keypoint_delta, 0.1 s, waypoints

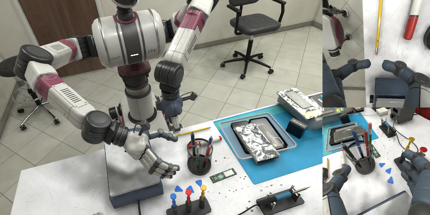R -13 542 406, 88 47 -9, -10 0 -99, 101, tips 0 -60 145, 23 58 147, 0 58 147, -23 58 147. L -6 607 583, 0 100 0, 24 0 -97, 19, tips 0 20 129, 23 -101 131, 0 -17 131, -23 -101 131. Camera 670, -5 66 75, 100 8 0

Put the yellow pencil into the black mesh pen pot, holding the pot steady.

R500500500t500500500i500500501m500500501r500500501 L533528510500500503502501494t500500500i500497497m500500500r500497497
